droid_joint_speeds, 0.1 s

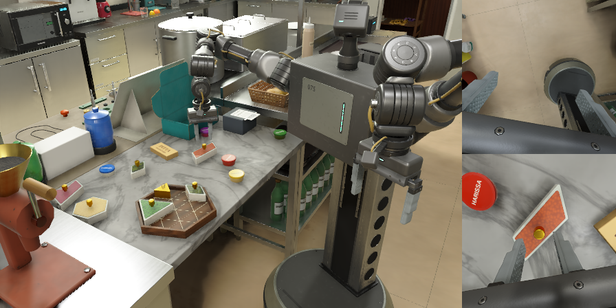R joints 129 71 -128 137 -80 7 -97, 344 -425 88, 0 1 -100, 94 -35 0, 40. L joints -15 139 24 109 -73 44 133, 420 441 313, 0 0 -100, 0 -100 0, 110. Torso joints 664. Base. Camera 1021 830 789, -47 -74 -48, -84 55 -2

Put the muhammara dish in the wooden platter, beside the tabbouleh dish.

[-0.28, 0.03, -0.07, -0.07, 0.15, -0.29, -0.09, 0.64, 0.00, 0.01, 0.00, 0.00, 0.00, 0.00, 0.00, 0.00, -0.001, 0.000, 0.000, 0.00]
